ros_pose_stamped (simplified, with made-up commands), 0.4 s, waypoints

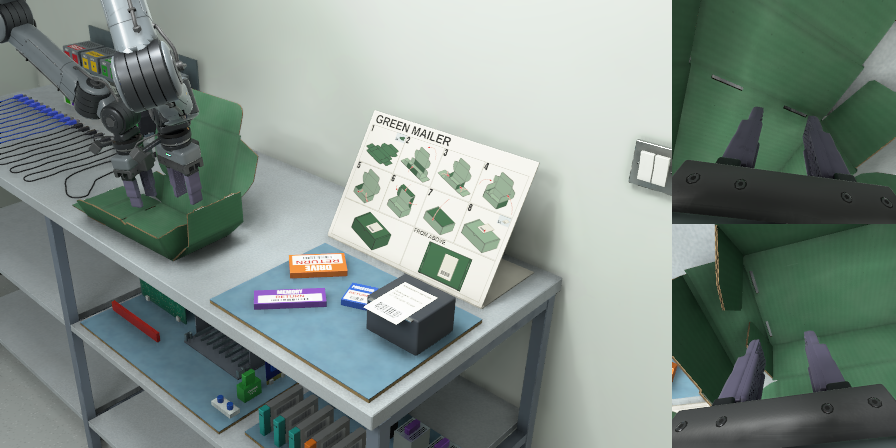R 207 -160 969, 13 2 -99, -19 98 0, 44. L 184 37 891, 13 -5 -99, 87 49 9, 45. Base. Camera -453 -1580 1701, 53 71 -47, 80 -60 1
right_pose: {position: {x: 0.2072, y: -0.1603, z: 0.9686}, orientation: {x: -0.095, y: 0.993, z: 0.005, w: 0.068}}
right_gripper: {position: 0.0443}
left_pose: {position: {x: 0.1839, y: 0.0365, z: 0.8913}, orientation: {x: 0.503, y: 0.861, z: 0.012, w: 0.067}}
left_gripper: {position: 0.0451}
base: {forward: 0.0000, left: 0.0000, turn_left: 0.000}

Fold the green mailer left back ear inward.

right_pose: {position: {x: 0.2054, y: -0.1525, z: 0.8806}, orientation: {x: -0.095, y: 0.993, z: 0.006, w: 0.069}}
left_pose: {position: {x: 0.1718, y: 0.0992, z: 0.8970}, orientation: {x: 0.293, y: 0.942, z: -0.007, w: 0.161}}
base: {forward: 0.0002, left: 0.0000, turn_left: 0.000}
